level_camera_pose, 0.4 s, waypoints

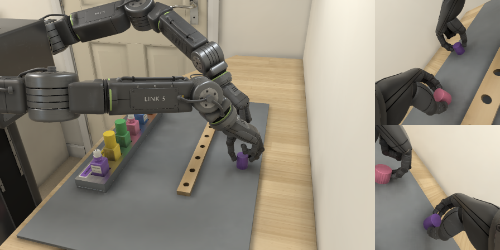R 120 459 629, 0 100 0, 100 0 7, 27, tips 13 19 105, 20 59 105, 5 58 105, -8 34 55, -18 33 50. L 117 460 781, 0 100 0, -81 0 59, 27, tips 13 -19 105, 20 -58 105, 5 -59 105, -8 -34 55, -18 -33 50. Base. Camera 499, -1 51 86, 100 3 0
R530615407500600500600500507027t500500500i500500500m500500500r500500500l500500500 L529615445500600500419500559027t500500500i500500500m500500500r500500500l500500500 B500500500

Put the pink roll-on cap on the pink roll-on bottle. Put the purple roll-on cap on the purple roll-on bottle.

R530615407500600500600500507007t500506500i500495499m500495499 L529616445500600500419500559008t500493498i500505500m500505499l500500499
